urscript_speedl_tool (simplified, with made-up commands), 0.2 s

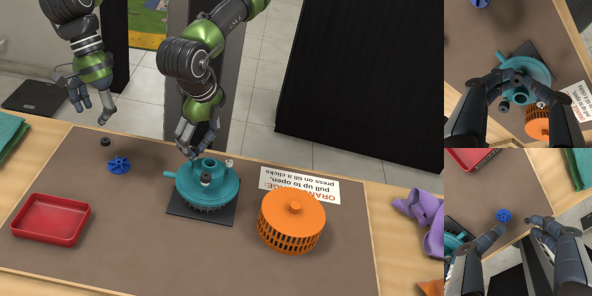R -213 567 739, -9 99 7, -78 -12 61, 40, tips 0 -29 145, 12 28 147, -12 28 147. L 14 611 698, -8 99 -8, 79 11 60, 13, tips 0 16 145, 12 -14 146, -12 -14 146. Base. Camera 740, 8 65 75, 99 -12 0

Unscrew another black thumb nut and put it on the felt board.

right: speedl(in_tool([0.000, 0.000, 0.000, 0.00, 0.00, 0.00]), a=5)
right: rq_move(171)
right: set_thumb([0.000, 0.000, 0.000])
right: set_index([0.000, 0.000, 0.000])
right: set_middle([0.000, 0.000, 0.000])
left: speedl(in_tool([0.002, -0.001, -0.001, 0.00, -0.24, -2.17]), a=5)
left: rq_move(255)
left: set_thumb([0.000, 0.000, 0.000])
left: set_index([0.000, 0.000, 0.000])
left: set_middle([0.000, 0.000, 0.000])
set_base([0.000, 0.000, 0.00])
